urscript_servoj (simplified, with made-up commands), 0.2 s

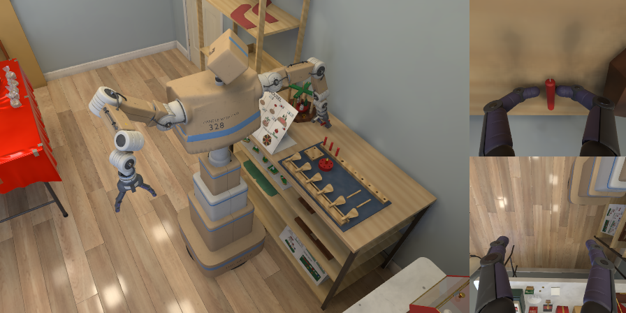R joints -6 132 1 103 -71 38 23, 288 -521 347, 0 0 -100, 0 100 0, 126, tips 0 -74 146, 0 74 147. L joints 29 94 -114 79 -6 -8 93, 19 756 0, -4 38 -93, -99 -10 0, 23, tips 0 21 129, 0 -19 130. Torso joints 568. Base. Camera 1151 -605 1417, -59 36 -72, 51 86 2
right: servoj([-0.1082, 2.2993, 0.0176, 1.8056, -1.2411, 0.6686, 0.4012])
right: rq_move(0)
right: set_thumb([0.000, -0.074, 0.146])
right: set_index([0.000, 0.074, 0.147])
left: servoj([0.5076, 1.6383, -1.9838, 1.3765, -0.1086, -0.1352, 1.6202])
left: rq_move(208)
left: set_thumb([0.000, 0.021, 0.129])
left: set_index([0.000, -0.019, 0.130])
set_torso([0.568])
set_base([0.000, 0.000, 0.0000])

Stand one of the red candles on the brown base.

left: servoj([0.5011, 1.6366, -1.9914, 1.3777, -0.0968, -0.1358, 1.6238])
left: rq_move(226)
left: set_thumb([0.000, 0.016, 0.130])
left: set_index([0.000, -0.016, 0.131])
set_base([0.000, 0.000, -0.0001])
